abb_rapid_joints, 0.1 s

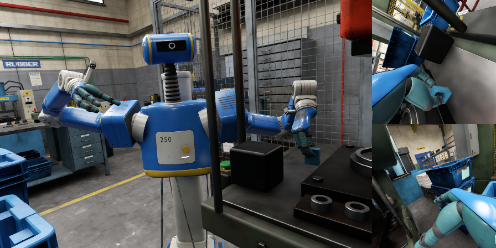R joints -22 101 63 136 -64 42 -96, 385 -139 277, 8 87 -49, 100 -8 2, 96, tips 15 -12 123, 21 106 124, 4 106 125. L joints -43 57 75 135 102 -85 -38, 278 460 63, 21 27 -94, -76 65 2, 16, tips 15 -31 124, 19 -62 125, 4 -61 125. Torso joints 459. Base. Camera 1012 153 309, -98 -11 -17, -10 99 -9
T_ROB_R: MoveAbsJ [-22.3,100.8,63.4,135.6,-64.4,41.8,-95.6], vmax, fine, tool0;
T_ROB_R: g_MoveTo 96.0;
T_ROB_R: Set_thumb [15.0,-12.0,123.1];
T_ROB_R: Set_index [21.2,105.6,124.3];
T_ROB_R: Set_middle [4.0,106.3,125.3];
T_ROB_L: MoveAbsJ [-43.3,57.5,75.1,135.3,102.0,-85.5,-37.6], vmax, fine, tool0;
T_ROB_L: g_MoveTo 15.7;
T_ROB_L: Set_thumb [15.5,-30.7,124.3];
T_ROB_L: Set_index [19.4,-61.6,125.2];
T_ROB_L: Set_middle [4.2,-61.1,125.4];
Set_torso [459.1];
Set_base [0.0,0.0,0.0];

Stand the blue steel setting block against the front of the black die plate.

T_ROB_R: MoveAbsJ [-22.3,100.6,63.4,135.6,-64.4,41.8,-95.6], vmax, fine, tool0;
T_ROB_L: MoveAbsJ [-43.8,55.2,73.6,134.4,100.8,-85.6,-41.1], vmax, fine, tool0;
T_ROB_L: g_MoveTo 0.9;
T_ROB_L: Set_thumb [17.0,-60.7,112.2];
T_ROB_L: Set_index [19.6,-41.3,117.2];
T_ROB_L: Set_middle [5.0,-50.3,121.1];
